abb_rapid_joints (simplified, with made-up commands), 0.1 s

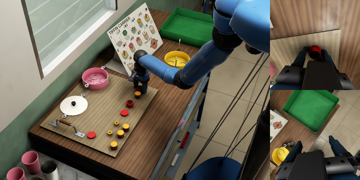R joints 20 18 115 0 -108 0, 547 -386 1149, 40 -15 -91, -34 -94 0, 94. L joints 0 21 64 0 -86 -84, 558 217 886, 0 0 -100, -99 -11 0, 56. Torso joints 832. Base. Camera -475 1077 2122, 57 -46 -68, -62 -78 0
T_ROB_R: MoveAbsJ [20.0,17.8,115.3,-0.1,-108.0,0.0], v10, fine, tool0;
T_ROB_R: g_MoveTo 94.0;
T_ROB_L: MoveAbsJ [0.2,21.1,64.4,0.1,-85.6,-84.1], v10, fine, tool0;
T_ROB_L: g_MoveTo 55.8;
Set_torso [831.9];
Set_base [0.0,0.0,0.0];

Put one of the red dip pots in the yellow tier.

T_ROB_L: MoveAbsJ [0.3,21.2,64.3,0.1,-85.6,-84.2], v10, fine, tool0;
T_ROB_L: g_MoveTo 37.8;
Set_base [0.0,-0.1,0.0];
